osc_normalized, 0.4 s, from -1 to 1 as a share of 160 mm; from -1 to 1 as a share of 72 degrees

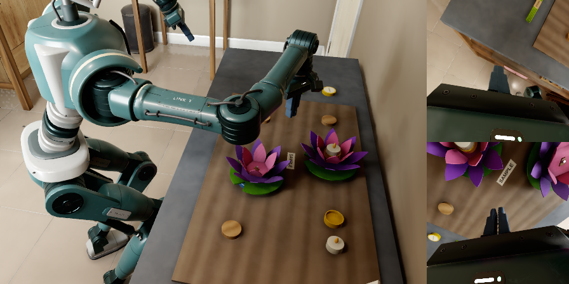R 514 -333 870, -1 0 -100, -99 -12 1, 4. L 449 197 904, 46 -21 -86, -42 -91 0, 0. Base. Camera -79 -968 1472, 36 67 -65, 88 -48 -1

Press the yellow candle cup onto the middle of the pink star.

[-0.159, -0.549, -0.025, 0.004, 0.001, 0.050, 0.87, 0.000, 0.000, 0.000, 0.000, 0.000, 0.000, 1.00, 0.000, 0.000, 0.000]
